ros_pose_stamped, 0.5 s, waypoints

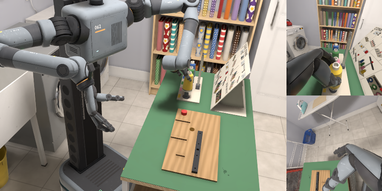R 457 -287 292, 63 62 -45, 26 -73 -64, 96, tips 17 -13 122, 29 106 123, 6 107 125, -18 107 121. L 362 377 146, 44 47 -77, 73 -69 -1, 40, tips 16 -17 123, 26 -73 125, 6 -74 125, -13 -42 57. Base. Camera 1055 -880 916, -53 66 -54, 76 65 4
right_pose: {position: {x: 0.4566, y: -0.2872, z: 0.2923}, orientation: {x: -0.853, y: 0.010, z: -0.368, w: 0.371}}
right_gripper: {position: 0.0960}
right_thumb: {thumb_x: 0.0168, thumb_y: -0.0127, thumb_z: 0.1219}
right_index: {index_x: 0.0291, index_y: 0.1060, index_z: 0.1235}
right_middle: {middle_x: 0.0056, middle_y: 0.1070, middle_z: 0.1246}
right_ring: {ring_x: -0.0180, ring_y: 0.1068, ring_z: 0.1211}
left_pose: {position: {x: 0.3618, y: 0.3774, z: 0.1460}, orientation: {x: -0.864, y: -0.371, z: -0.312, w: 0.138}}
left_gripper: {position: 0.0401}
left_thumb: {thumb_x: 0.0163, thumb_y: -0.0168, thumb_z: 0.1234}
left_index: {index_x: 0.0259, index_y: -0.0727, index_z: 0.1249}
left_middle: {middle_x: 0.0056, middle_y: -0.0741, middle_z: 0.1246}
left_ring: {ring_x: -0.0135, ring_y: -0.0422, ring_z: 0.0569}
base: {forward: 0.0000, left: 0.0000, turn_left: 0.000}

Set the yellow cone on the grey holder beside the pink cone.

right_pose: {position: {x: 0.4567, y: -0.2874, z: 0.2922}, orientation: {x: -0.853, y: 0.010, z: -0.368, w: 0.371}}
right_index: {index_x: 0.0291, index_y: 0.1059, index_z: 0.1235}
left_pose: {position: {x: 0.3623, y: 0.3772, z: 0.1143}, orientation: {x: -0.865, y: -0.373, z: -0.308, w: 0.132}}
left_gripper: {position: 0.0255}
left_thumb: {thumb_x: 0.0179, thumb_y: -0.0340, thumb_z: 0.1205}
left_index: {index_x: 0.0249, index_y: -0.0647, index_z: 0.1235}
left_middle: {middle_x: 0.0056, middle_y: -0.0658, middle_z: 0.1224}
left_ring: {ring_x: -0.0133, ring_y: -0.0414, ring_z: 0.0574}
